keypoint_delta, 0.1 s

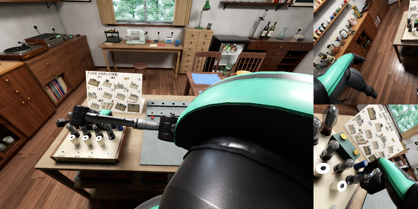R -254 503 395, 21 98 3, -14 0 99, 21, tips 15 28 124, 23 63 125, 7 65 125, -10 43 56, -22 42 51. L -496 166 -209, 0 100 0, 77 0 -64, 96, tips 15 12 123, 21 -106 124, 4 -106 125, -13 -107 122, -28 -104 102. Base. Head -50 40. Camera 660, 1 66 75, 100 -2 0

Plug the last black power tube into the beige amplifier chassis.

R499505499499501517503500488t503534485i498483493m499482491r500500500l501499500 L500500500 B500500500
